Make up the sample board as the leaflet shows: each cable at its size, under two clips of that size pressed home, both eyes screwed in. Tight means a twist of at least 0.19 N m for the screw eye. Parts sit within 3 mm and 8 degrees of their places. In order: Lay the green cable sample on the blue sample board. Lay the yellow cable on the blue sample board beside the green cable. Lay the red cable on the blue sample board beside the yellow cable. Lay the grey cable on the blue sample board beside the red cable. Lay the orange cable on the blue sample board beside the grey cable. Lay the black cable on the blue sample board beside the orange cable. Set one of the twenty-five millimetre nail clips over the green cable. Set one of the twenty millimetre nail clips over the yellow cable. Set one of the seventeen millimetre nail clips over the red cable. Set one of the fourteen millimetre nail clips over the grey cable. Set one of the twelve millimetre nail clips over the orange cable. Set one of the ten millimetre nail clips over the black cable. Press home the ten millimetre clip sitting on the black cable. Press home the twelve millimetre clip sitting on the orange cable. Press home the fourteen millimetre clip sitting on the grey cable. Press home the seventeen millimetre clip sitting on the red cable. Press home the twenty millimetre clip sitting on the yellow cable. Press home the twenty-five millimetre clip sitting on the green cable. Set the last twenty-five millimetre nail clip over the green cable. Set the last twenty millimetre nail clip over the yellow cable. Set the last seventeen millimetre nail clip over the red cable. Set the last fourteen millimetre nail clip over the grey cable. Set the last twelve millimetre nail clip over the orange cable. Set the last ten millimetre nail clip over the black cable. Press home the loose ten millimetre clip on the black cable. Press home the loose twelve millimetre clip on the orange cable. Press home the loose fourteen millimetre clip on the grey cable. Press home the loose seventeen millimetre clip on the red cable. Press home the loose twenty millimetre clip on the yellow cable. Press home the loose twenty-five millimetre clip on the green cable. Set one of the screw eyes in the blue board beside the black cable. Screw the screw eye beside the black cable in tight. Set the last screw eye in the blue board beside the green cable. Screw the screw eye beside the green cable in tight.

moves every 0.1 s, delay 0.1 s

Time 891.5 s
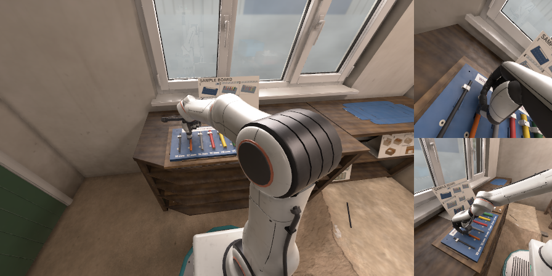C542 R472634407499600501486499599000t525556653i528572654m509563590r486561581l469559573e526537287 E493542

R501511498i500495499
R501502498r500500499
R503492498
R515485500
R527483503t501507498
R533493504
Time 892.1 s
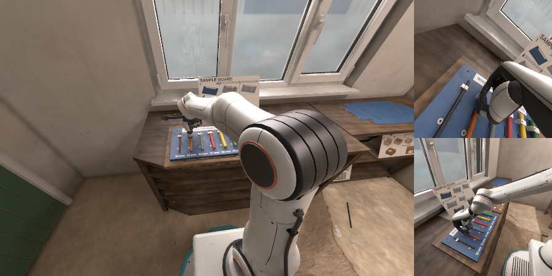C542 R477630407500600500486500599000t524556654i527572656m509564589r486561580l469559573e529536284 E493542

R532505503
R520511502
R507513500
R501514499t500502499i500498499m500501498r500501498l500501498
R500514498t500501499i500500501m500499502r500499501l500499501
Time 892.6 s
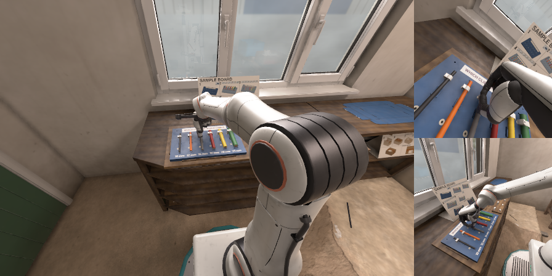C542 R487633409500600500486499599000t524557654i527572655m509564589r486561580l469559572e530536284 E493542

R500514498t501503499i501498500m500499504r500498503l501498503
Rt501506498i501496499m500499504r500499503l501498503
Rt501507498i501495499m500500501r500501500l501500500
R500513498i500495499m500501498r499501498
R500511498l500501498
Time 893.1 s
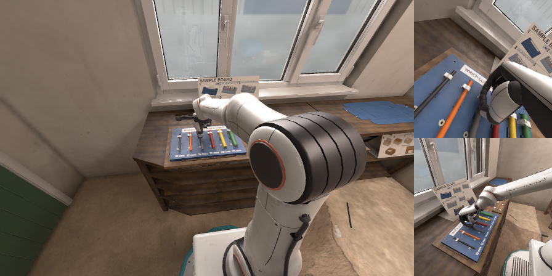C542 R487634409500600501486498599000t525556653i528572654m509563591r486561581l469558573e530536284 E493542

R500502498m500500498r500501498
R503491498t501507499
R514484500m500500499r500501499
R525482503
R532493504
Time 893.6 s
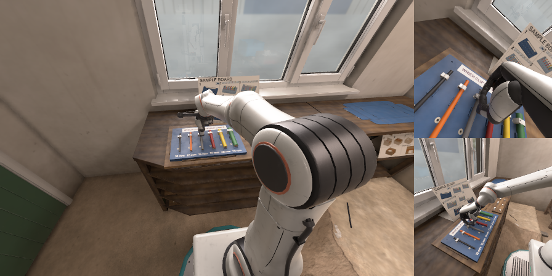C542 R493629409500600500486500599000t524557654i527573656m509564589r486561580l469559572e532536282 E493542

R532504504
R521512502
R507514500500500500500
R500514499t501504498i501496498m500501498r500501498l500501499
R500514499t500503499i500498500m500500501r499500500l501500500
